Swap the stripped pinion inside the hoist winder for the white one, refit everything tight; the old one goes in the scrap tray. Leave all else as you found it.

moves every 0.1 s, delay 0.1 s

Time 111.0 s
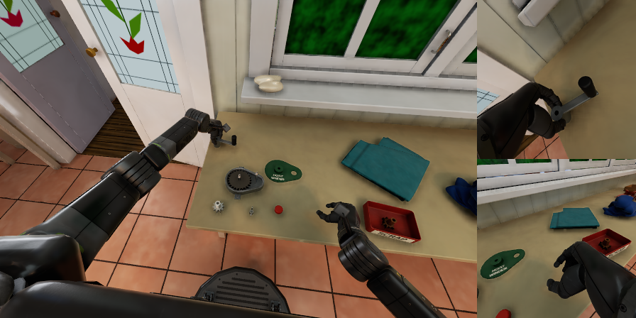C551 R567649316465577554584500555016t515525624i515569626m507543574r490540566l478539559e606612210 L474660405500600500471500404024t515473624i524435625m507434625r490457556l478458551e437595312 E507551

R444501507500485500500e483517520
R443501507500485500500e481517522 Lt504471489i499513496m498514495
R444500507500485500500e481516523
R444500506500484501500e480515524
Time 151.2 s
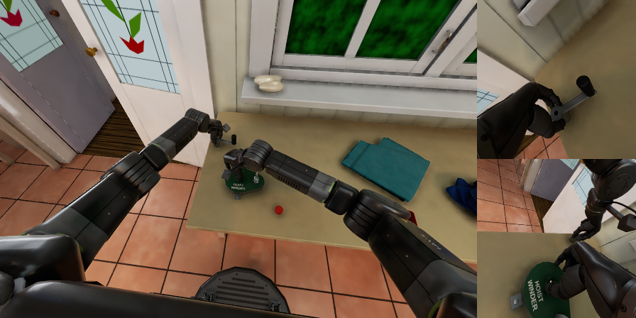C552 R494655355500600500438500578026t515517625i515572626m506544574r490541566l478540559e573602290 L474660404500600499471499404023t515473624i524435625m505434625r490457556l478458551e437595311 E507551

R494498504t504505499
R495498505t504506499
R496497506t503507499
R496497507
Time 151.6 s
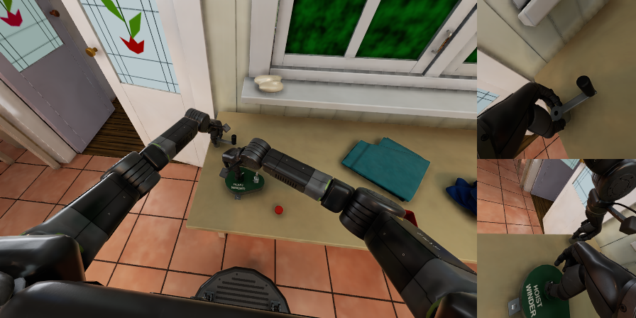C552 R492655357500600500438500578026t516517625i515572626m506544574r490541566l478540559e571602291 L474660404500600499471499404023t515473624i524435625m505434625r490457556l478458551e437595311 E507551

R497497507t502509499
R498497507t501510499
R499497507t500512498
R500497508t499513498
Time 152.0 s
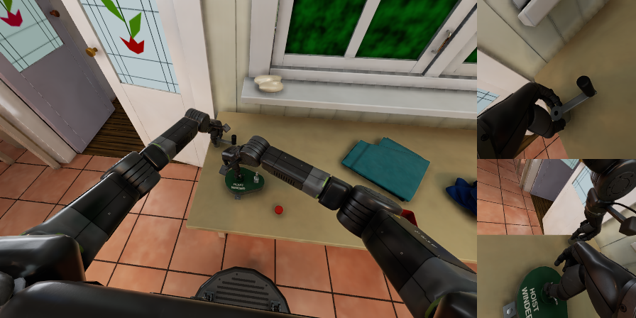C552 R492655359500600500438500578027t518516625i515572626m506544574r490541566l478540559e569601292 L474660404500600499471499404023t515473624i524435625m505434625r490457556l478458551e437595311 E507551

R501497508t498514498
R503497508t497514498
R500499499500500500500t495515498
Rt493516497
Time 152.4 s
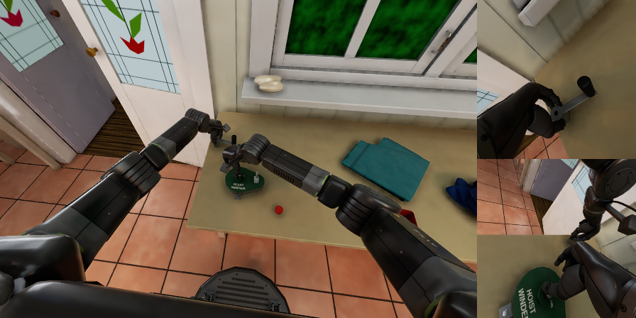C551 R492655361500600499438501578026t522516625i515572626m506544574r490541566l478540559e569601293 L474660405500600500471499404023t515473624i524435625m505434625r490457556l478458551e437595311 E507551

Rt492516497
hold
Rt494514497
Rt494514497
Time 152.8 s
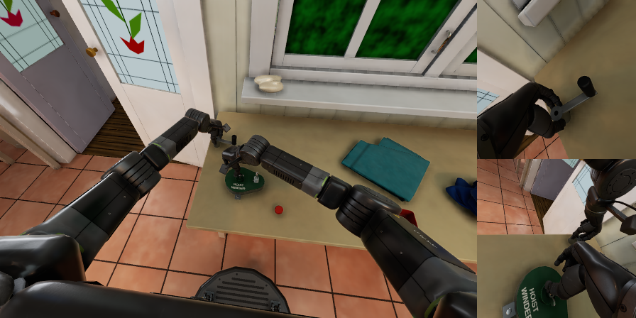C551 R492655359500600499438501578023t517520624i515572626m506544574r490541566l478540559e569601293 L474660405500600500471499404023t515473624i524435625m505434625r490457556l478458551e437595311 E507551

hold
R502498504t494514497
R504498506
R505498507
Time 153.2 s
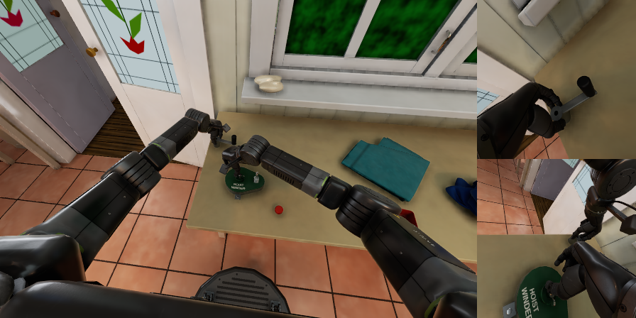C551 R492655359500600499438501578022t517521624i515572626m506544574r490541566l478540559e569601293 L474660405500600500471499404023t515473624i524435625m505434625r490457556l478458551e437595311 E507551

R506498508t493514497
R507498508
R508498509t491514497
R509498509t489513497
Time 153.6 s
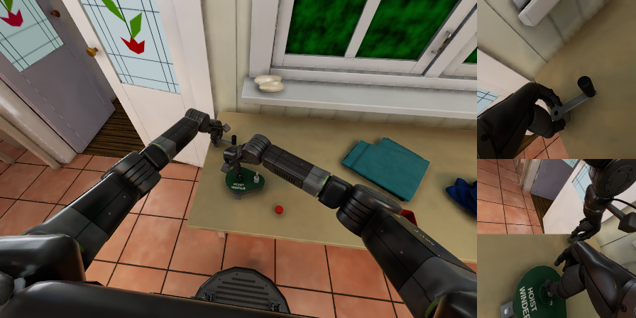C551 R493655360500600498438501579021t519522624i515572626m506544574r490541566l478540559e569601293 L474660405500600500471500404023t515473624i524435625m505434625r490457556l478458551e437595312 E507551

R509498510
R510498510t486513497 L501499500
R511498511t484512497
Rt482512497
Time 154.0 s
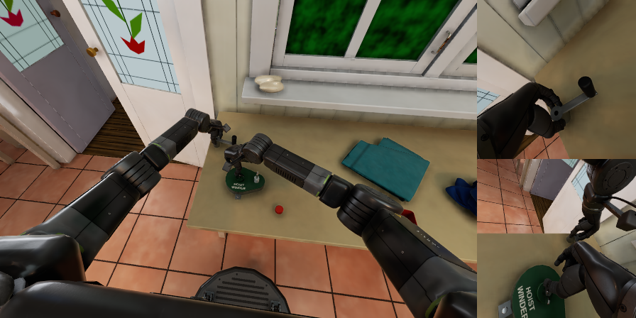C551 R494655361500600498438501579020t522523624i515572626m506544574r490541566l478540559e570600293 L474660405500600500471500404023t515473624i524435625m505434625r490457556l478458551e438595312 E507551

Rt481512496
Rt479512496
Rt478512495
Rt477512495i500499499
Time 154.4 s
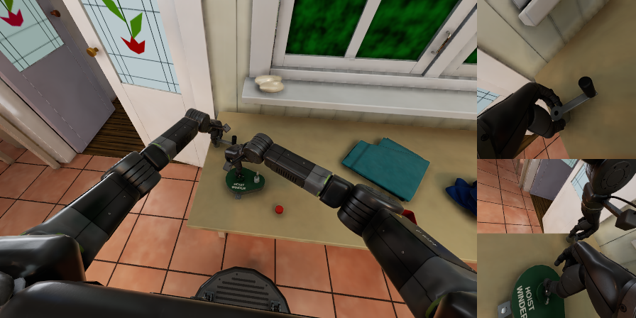C551 R494655361499600498438501579020t522523625i515572626m506544574r490541566l478540559e570600293 L474660405500600500471500404023t515473624i524435625m505434625r490457556l478458551e438595312 E507551

R502498505t476508496i500503500
R490498499t476507496i500503500
R487498496t477506495
R492497497
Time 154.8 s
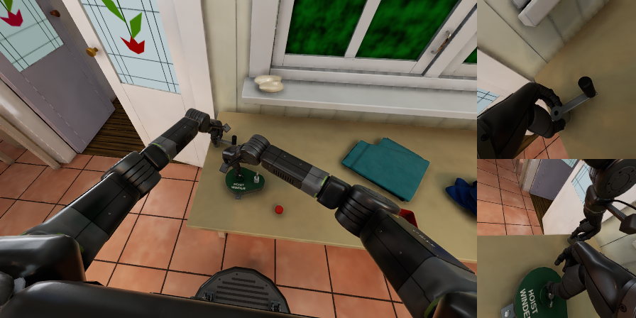C551 R491655360500600499439501579024t510520624i515575626m506544574r490541566l478540559e569601293 L474660405500600500471500404023t515473624i524435625m505434625r490457556l478458551e437595311 E507551

R498491499t490508497
R501481501t493508498
R503474501501497500500t495506498
R506474498501495500500t497503499
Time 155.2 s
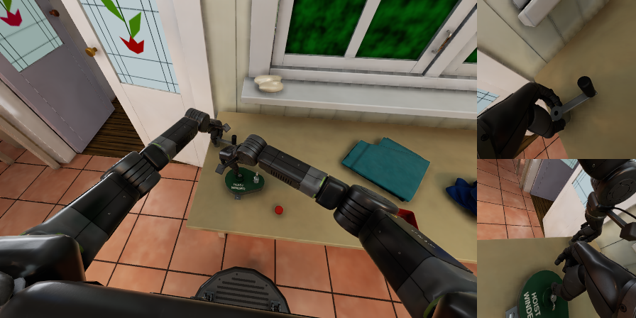C552 R490652358500600499438501579020t504524623i515575626m506544574r490541566l478540559e568601292 L474660404500600499471499404023t515473624i524435625m505434625r490457556l478458551e437595311 E507551

R516481489500491500500t506497501
R528490479500487500500t513493503
R538498471500483500500t513493503e546496487
R542505466500482500500e549496482
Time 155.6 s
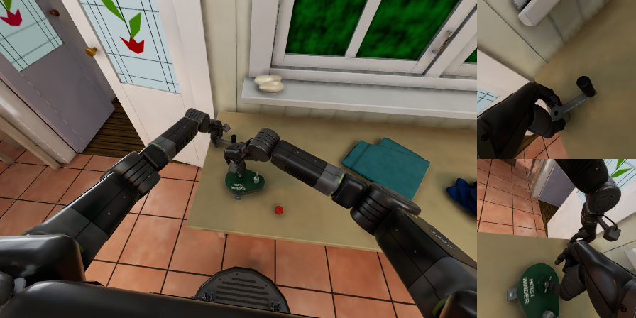C552 R497646353500600500428500569023t509522623i515575626m506544574r490541566l478540559e577599292 L474660404500600499471499404023t515473624i524435625m505434625r490457556l478458551e437595311 E507551

R544508465500483500500
R544510465499483500500t501499500
R544510465499483500500
R543510465499483500500
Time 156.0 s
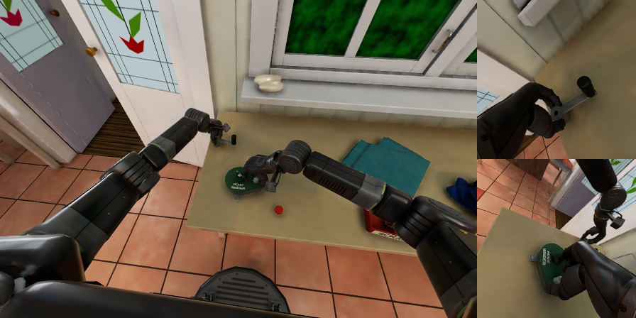C552 R514649339501600500413500550026t515519625i515575626m506544574r490541566l478540559e596597283 L474660404500600499471499404023t515473624i524435625m505434625r490457556l478458551e436595311 E507551

R543510466499483500500
R540510467499484500500
R533508473500487500500
R524505480500491500500
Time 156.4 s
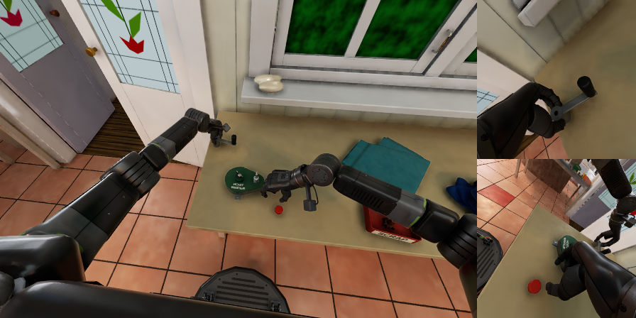C552 R531653326501600500404501529026t515518624i515575626m506544574r490541566l478540559e610594272 L474660404500600499471499404023t515473624i524435625m505434625r490457556l478458551e436595311 E507551

R513502489499495500500 Lt503472489i497514495
hold
R500500499500499499500 L499492499
L499482499500499500500
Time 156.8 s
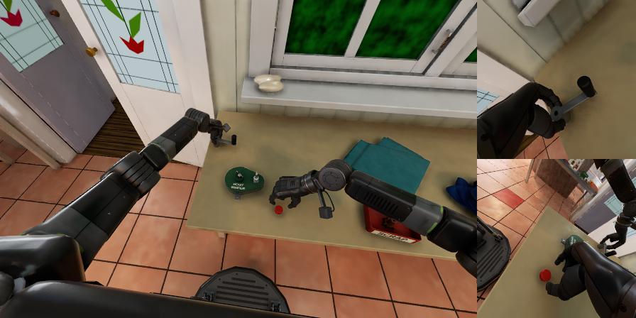C552 R536655322500600499403501523026t515518624i515575626m506544574r490541566l478540559e614592267 L474660404500600499471499404023t515473624i523435625m505434625r490457556l478458551e436595311 E507551

L504470494500497499500
L512461485500494498500
L520462473499491498500
L528469463499490499500
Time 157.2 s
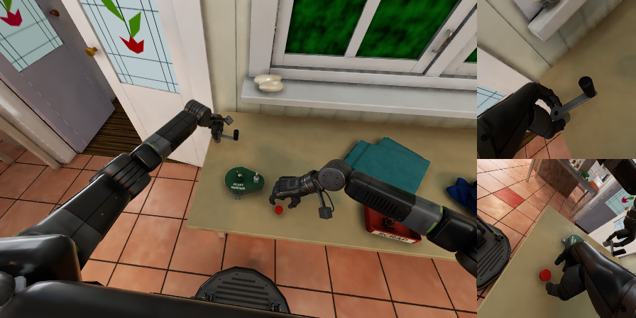C552 R536655322501600500403501523026t515518624i515575626m506544574r490541566l478540559e615592267 L477648401501600500476500403023t515473624i523435625m505434625r490457556l478458551e431595310 E507551

L534479456499491499500
L536486453499491499500
L537491452498491498500
L538492452498492498500e513513492
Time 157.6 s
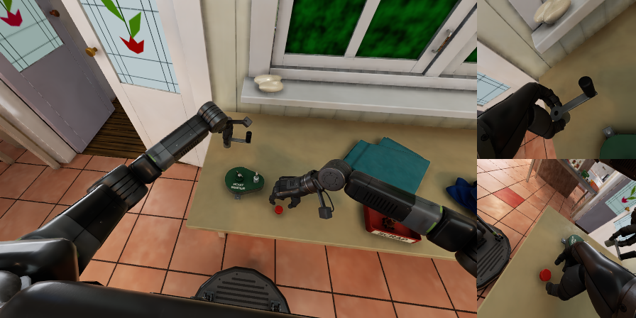C552 R536655322501600500403501523026t515518624i515575626m506544574r490541566l478540559e614592267 L490640384503600499490499401023t515473624i523435625m505434625r490457556l478458551e428600306 E507551

L538492452498492498500e516511493
L538492452499492499500
L537493453499492499500
L535493455499492499500
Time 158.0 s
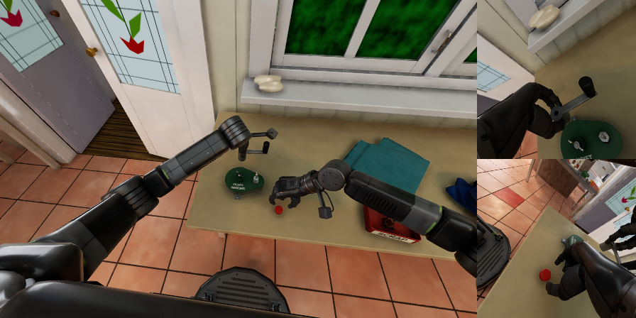C552 R536655323501600500403501523026t515518624i515575626m506544574r490541566l478540559e614592267 L505638365505600498501498400023t515473624i523435625m505434625r490457556l478458551e434606302 E507551

L528493463499493499500
L521494472499495499500
L511497484
hold
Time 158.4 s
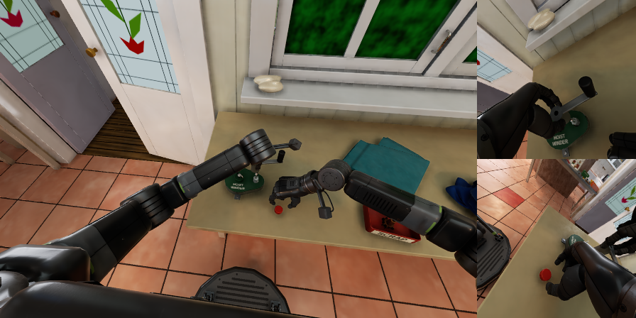C551 R536655323501600500403501523026t515518624i515575626m506544574r490541566l478540559e614592268 L515636352506600498510497401023t515473624i523435625m505434625r490457556l478458551e443610299 E507551

hold
L499498500
hold
hold
hold
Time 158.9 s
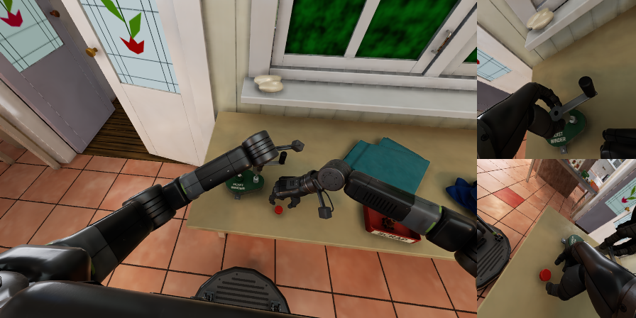C552 R536655323501600500403501523026t515518624i515575626m506544574r490541566l478540559e614592268 L516636351506600497510497401023t515473624i523435625m505434625r490457556l478458551e445610299 E507551

L499498498
hold
hold
L499499499
hold
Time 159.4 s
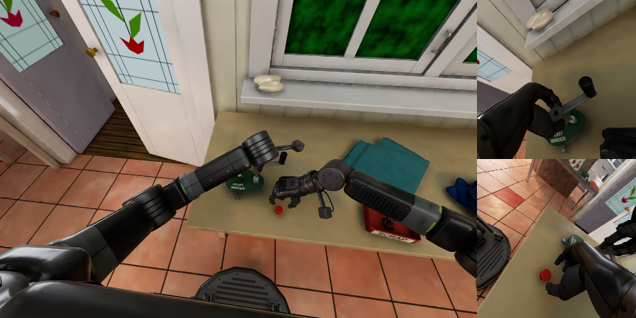C552 R536655323501600500403501523026t515518624i515575626m506544574r490541566l478540559e614592268 L516636351506600497510497401023t515473624i523435625m505434625r490457556l478458551e445611299 E507551

hold
Lt503471489i499513496m500514494
L499500499502500499500
L499501499503499499500
L499502499504499498500
L499502498504499498500
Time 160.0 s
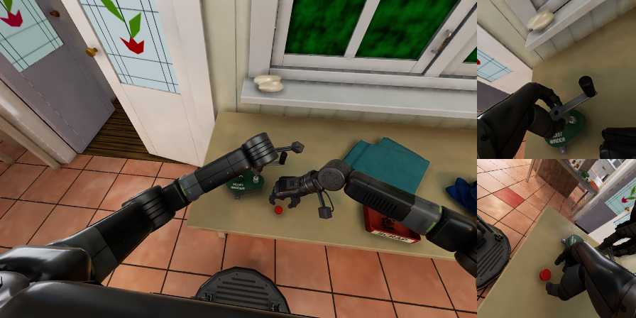C552 R536655323501600500403501523026t515518624i515575626m506544574r490541566l478540559e614592267 L516636351507600499510499401023t515472624i524435625m505434625r490457556l478458551e444611298 E507551

L499504498
L499504499
L499505500
L499505500
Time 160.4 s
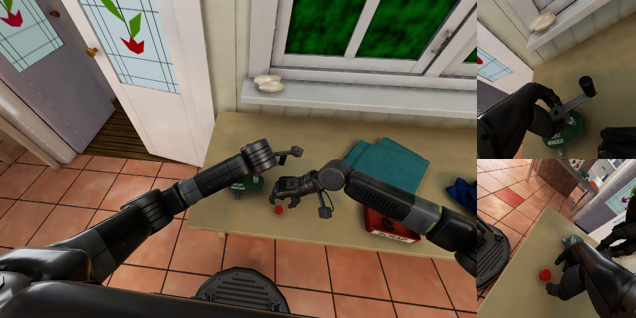C551 R536655323501600500403501523026t515518624i515575626m506544574r490541566l478540559e614592268 L516638351508600503511502401023t515472624i524435625m505434625r490457556l478458551e443612297 E507551

L499505499
L499504499
L498504499
L498504499
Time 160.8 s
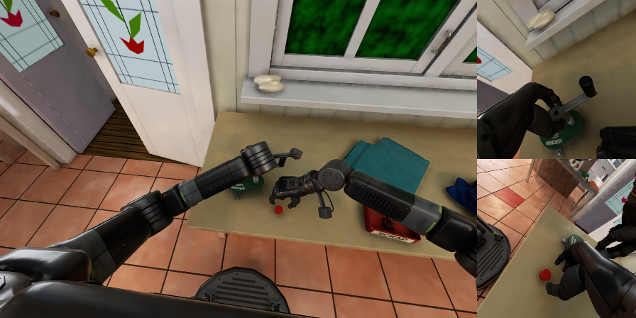C552 R536655323501600500403501523026t515518624i515575626m506544574r490541566l478540559e614592267 L516641351508600503511502401023t515472624i524435625m505434625r490457556l478458551e443613296 E507551

L499505499
L499505499
L499504499
L499504499
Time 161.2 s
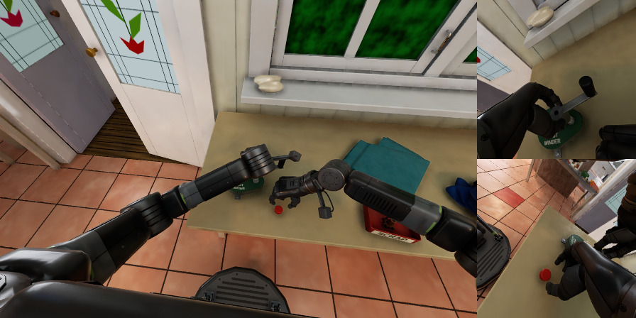C552 R536655323501600500403501523026t515518624i515575626m506544574r490541566l478540559e614592268 L516643351508600503511502401023t515472624i524435625m505434625r490457556l478458551e443614295 E507551

L499504499
L499505499
L499504499
L499505499
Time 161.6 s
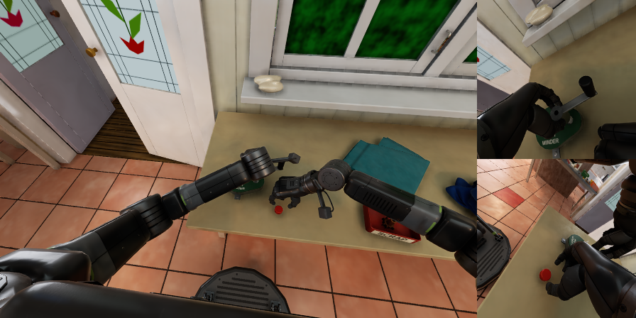C551 R536655323501600500403501523026t515518624i515575626m506544574r490541566l478540559e614592268 L516645351508600503511502401023t515472624i524435625m505434625r490457556l478458551e443614294 E507551

L499504500
L499505500
L499504499
L499505499
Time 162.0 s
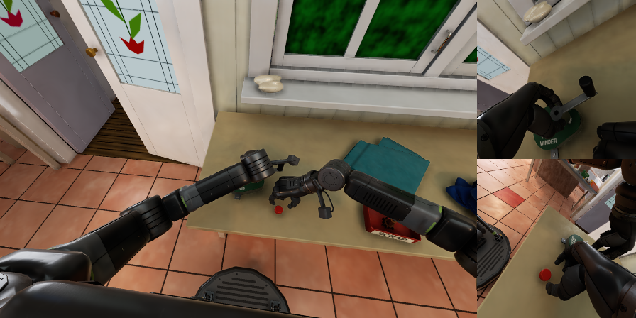C551 R536655323501600500403501523026t515518624i515575626m506544574r490541566l478540559e614592268 L516648351508600503511502401023t515472624i524435625m505434625r490457556l478458551e443615294 E507551

L499504499
L499504499
L499504499
L499505499
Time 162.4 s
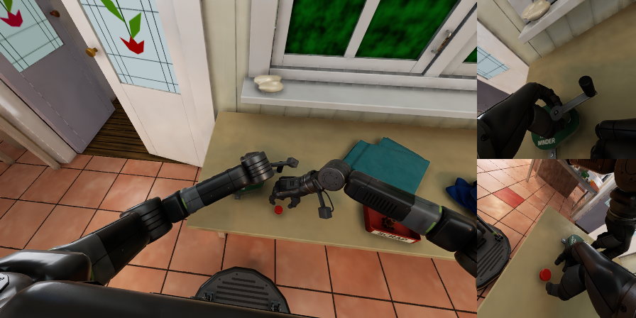C551 R536655323501600500403501523026t515518624i515575626m506544574r490541566l478540559e614592268 L516650351508600503511502401023t515472624i524435625m505434625r490457556l478458551e443616293 E507551

L499505499
L499505499
L499504499
L499504499
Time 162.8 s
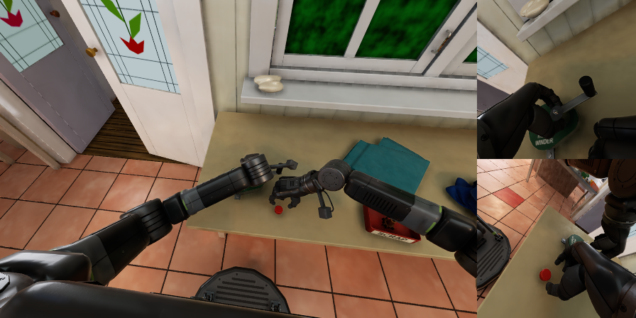C552 R536655323501600500403501523026t515518624i515575626m506544574r490541566l478540559e614592268 L516653351508600503511502401023t515472624i524435625m505434625r490457556l478458551e443616292 E507551

hold
hold
Lt502473490
R499502500500498500500 L499503499t501487497i499506499m500507498
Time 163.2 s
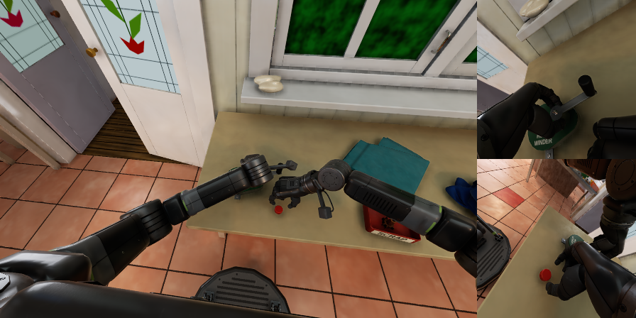C551 R536655323501600500403501523026t515518624i515575626m506544574r490541566l478540559e614592268 L516653351509600503511502401023t515472624i524435625m505433625r490457556l478458551e443616292 E507551

R498506500500494501500 Lt500501500i500499500m500500501
R497511499500490501500 Lm500499500
R497514499500488501500 Lt500501500i500499500m500498500
R498516500500491500500 L499502499t500501500i500498500m500498500
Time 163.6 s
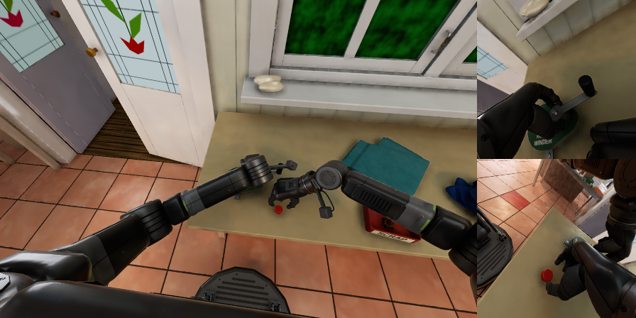C551 R535658323500600500401500514026t515518624i515575626m506544574r490541566l478540559e613593269 L516653351509600503511502401027t515474624i525433625m505432625r490457556l478458551e443616292 E507551

R498518500500495500500t500503500i500496500 L498500499t500503500i500497500m500497500
R499515499500498500500t500505500i500494500 Lt500509500i499491500m500492500r500501502l501502502
R499511499t500505500i500494500 L499496499t500508500i499493500m501493500r500502506l501502506
Rt500505500i500494500 L499488499t500505500m501496500r500501505l500501504
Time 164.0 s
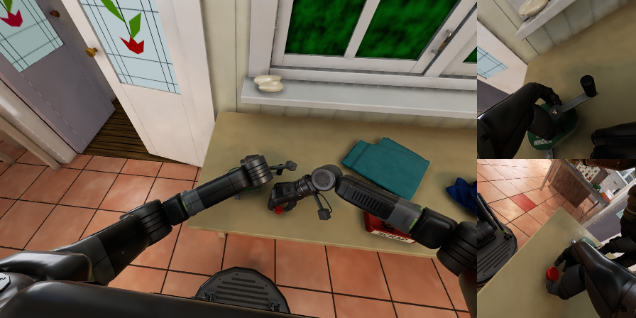C552 R535665323500600500400500507021t515522624i515571626m506544574r490541566l478540559e610596269 L516654351508600503511502401038t515479624i524427625m505426625r490458557l478460552e443617292 E507551

Rt500504500i500494500 L499479499t500501500m501500500r500503504l500501503
R499499499t500504500i500494500 L499472500r500502504l500500502
Rt500501500i500498500 L497470499500499499500
Rt501511498i502489497m500500499r500500499l501500499 L488472499501497496500l501500502
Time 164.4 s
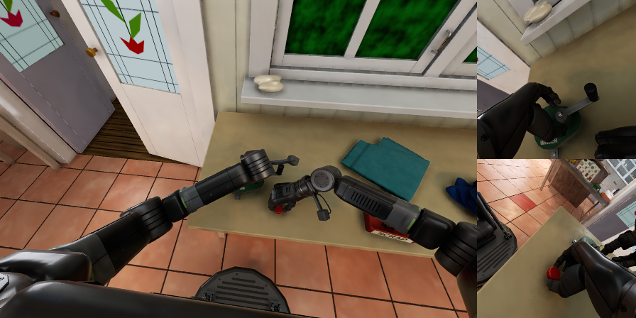C551 R535666323500600500400500507015t515525625i515566626m506544574r490541566l478540559e609597269 L516646351509600503511502401043t515482624i524425625m506425625r490461563l478461557e443615293 E507551

Rt502521493i503479492m500500497r500500497l501500497 L476477499503494492500r500499502e475501496
Rt503529489i505472488 L460483500504492488500l500500502e459505488
R499499499t503528490m500500497r500500497 L448485499504491486500l500500502e450506480
Rt503529490i505473489m500500497r500500497l500500498 L442489499504490486500e446506473
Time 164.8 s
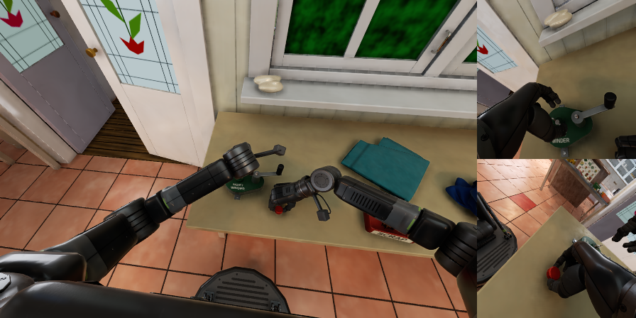C551 R535666323500600500400500507013t515526624i515564625m506544572r490541563l479540557e609597269 L505637351520598508520504402043t515482624i524424625m506425625r490460565l478461559e434616292 E507551

Rm500500497l500500498 L441490499504490486500e446502470
Rm500500497r500500497l500501498 L442493499504490486500e446499467
L442493499504491486500
Rm500500497r500501497l500501498 L442493499504491486500
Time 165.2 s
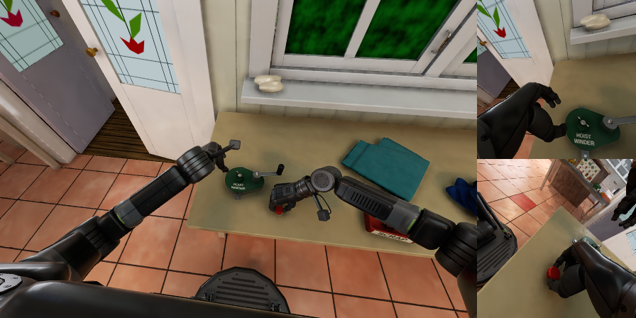C551 R535666323500600500400500507013t515526624i516564625m506544568r490541560l479540554e610597269 L483633351537591517534504406043t515482624i524424625m506425625r490460566l478461560e413617280 E507551

L443493499504491487500
L445494499504491487500
Rm500500497r499501498l500501498 L450494499504491488500e462480466
L462495499503493491500
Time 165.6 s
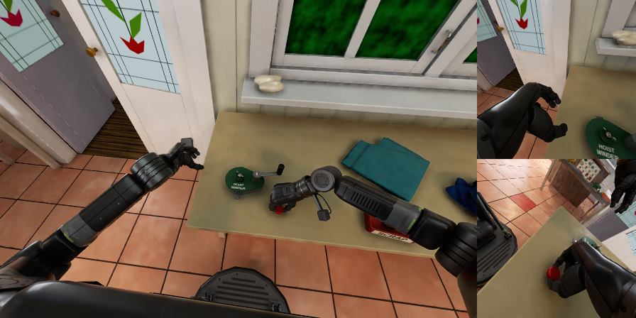C551 R535666323500600500400500507013t515526624i516564625m507544566r490541557l478541553e610597269 L461630352551581528546502411043t515482624i524424625m506425625r490460566l478461560e394612265 E507551

L475496499502496494500
L488498500501498497500
hold
L500500500
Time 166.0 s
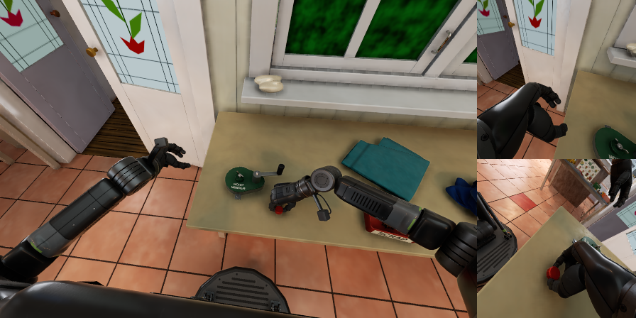C551 R535666323500600500400500507013t515526624i516564625m507544563r490542556l478542551e610597270 L452629352555577533551500414043t515482624i524424625m506425625r490460566l478461560e385606257 E507551

hold
L500499500
R500495500
R500487500
R499475503e506488505
R496464508500501500500
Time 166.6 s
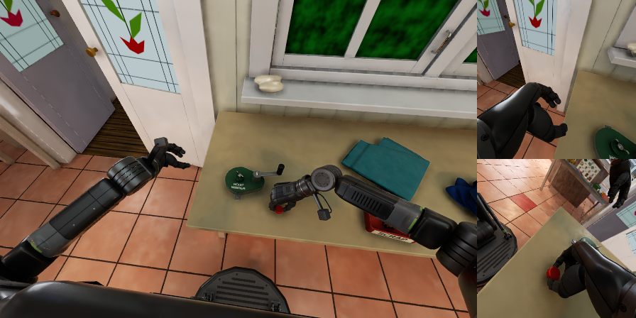C551 R535664323500600500400500507013t515526624i516564625m507544563r490542556l478542551e610596270 L452629352555577533551500414043t515482624i524424625m506425625r490460566l478461560e385606257 E507551

R489460516500502500500
R482463525500503500500
R476470534500503500500
R473479540
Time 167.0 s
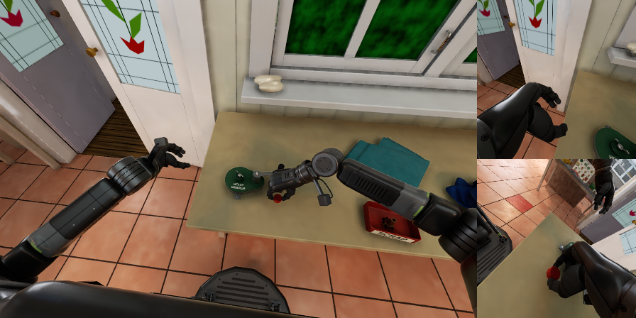C551 R531649329500600500400500509013t515526624i516564625m507544563r490542556l478542551e609591276 L452629352555577533551500414043t515482624i524424625m506425625r490460566l478461560e385606257 E507551

R472486541500502500500
R473490539500502500500
R479493532
R485495523501501500500
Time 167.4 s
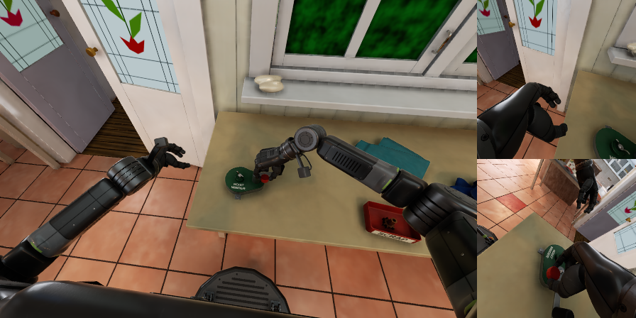C552 R520643344500600499401500512013t515526624i516564625m507544563r490542556l478542551e597590288 L452629352555577533551500414043t515482624i524424625m506425625r490460566l478461560e385606257 E507551

R491497514
hold
hold
hold
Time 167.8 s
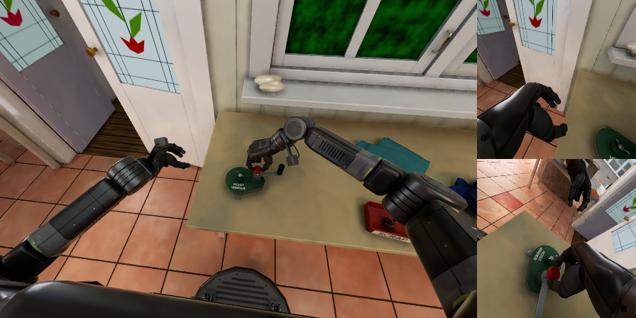C552 R516642351500600500401500513013t515526624i516564625m507544563r490542556l478542551e590589293 L452629352555577533551500414043t515482624i524424625m506425625r490460566l478461560e386606257 E507551

R501499499
hold
R501501500
R501503500
R501504500t504529490m500501499r500501500
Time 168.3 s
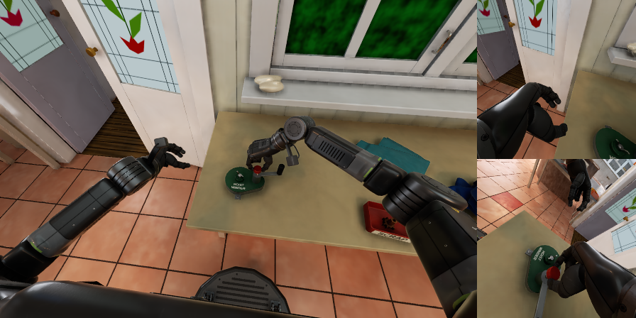C552 R516642351500600500401500513013t515526624i516564625m507544563r490542556l478542551e590589293 L452629352555577533551500414043t515482624i524424625m506425625r490460566l478461560e385606257 E507551

R501504499
R501504499
R501505499
R501505499
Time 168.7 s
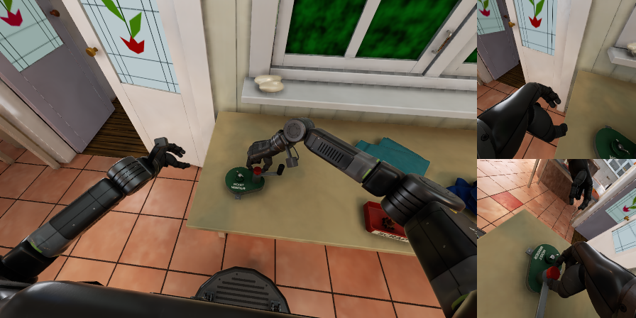C552 R516644352500600500401500513013t516526624i516564625m507545562r490543556l478542551e590590292 L452629352555577533551500414043t515482624i524424625m506425625r490460566l478461560e385606257 E507551

R501504499
R501504499
R500504499e499499501
R500504499
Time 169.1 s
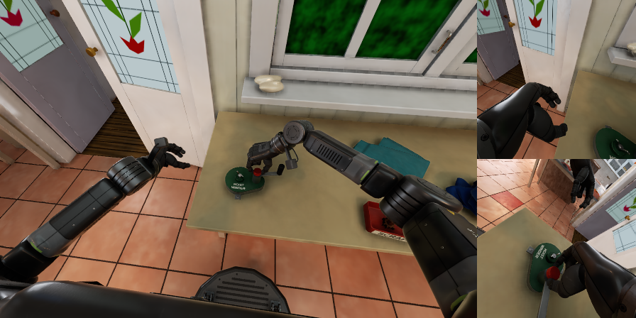C552 R516646352500600500401500513013t516526624i516564625m507545562r490543556l478542551e589591292 L452629352555577533551500414043t515482624i524424625m506425625r490460566l478461560e385606257 E507551

R501499499
hold
hold
hold
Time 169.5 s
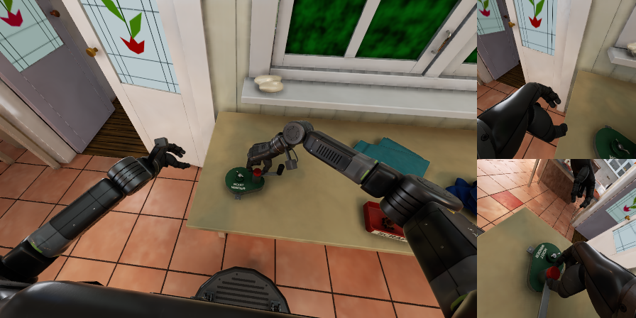C551 R516647352500600500401500513013t516526624i516564625m507545562r490543556l478542551e589590292 L452629352555577533551500414043t515482624i524424625m506425625r490460566l478461560e385606257 E507551

hold
hold
R500499499500510500500
R500499499500521500500
R501499499500530500500
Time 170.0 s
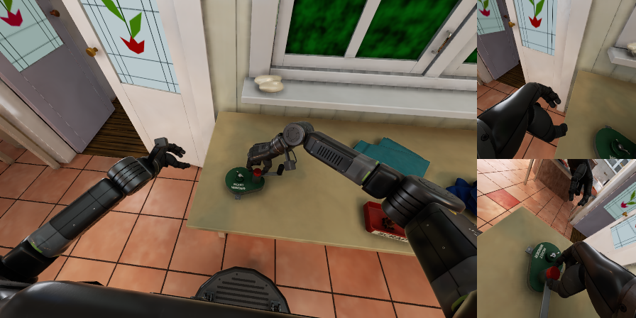C552 R516647352500600500402500521013t516526624i516564625m507545562r490543556l478542551e590591292 L452629352555577533551500414043t515482624i524424625m506425625r490460566l478461560e385606257 E507551

R501499499501533500500
R501499499501532500500
R501499499500527500500
R501499500500516501500
